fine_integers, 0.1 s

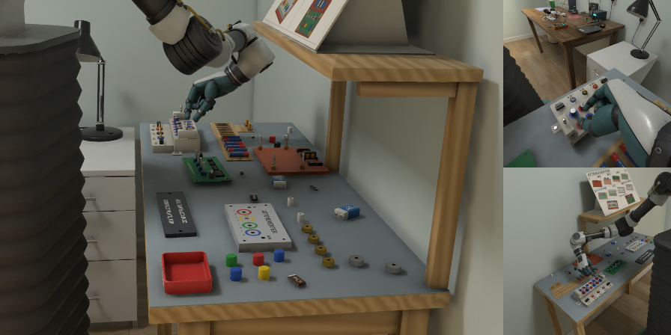R 365 -344 83, -45 34 -82, 62 78 -1, 6, tips 15 32 124, 15 62 126, 6 44 74, -10 41 65, -22 39 60. Base. Camera -1236 -644 474, 95 9 -31, 10 -99 4
36507,-34403,8322,-8473,-24149,-2470,562,1527,3214,12438,1531,6158,12579,629,4394,7373,-973,4105,6492,-2151,3910,5965,0,0,0

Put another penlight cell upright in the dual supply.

37876,-33802,8190,-10610,-25914,-1592,587,1455,3144,12494,1519,6218,12501,625,4347,7383,-973,4007,6569,-2081,3899,5901,2,6,3
